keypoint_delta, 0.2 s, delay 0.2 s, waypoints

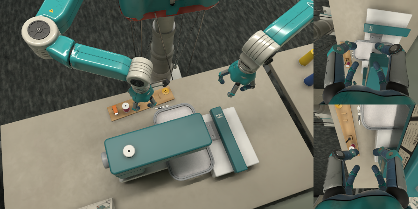R -37 789 331, 0 100 0, -49 -1 -87, 47, tips 0 -30 123, 30 0 123, 0 30 123, -30 0 123. L 283 697 357, 0 100 1, 93 0 -37, 57, tips 0 35 123, 35 0 123, 0 -35 123, -35 0 123. Base. Camera 1066, 2 93 37, 100 -2 0

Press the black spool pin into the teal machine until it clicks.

R500500499499500497504500505t500500500i500500500m500500500r500500500 L501500501495500500503501497t500499500i500500499m500500500r500500500 B468490592
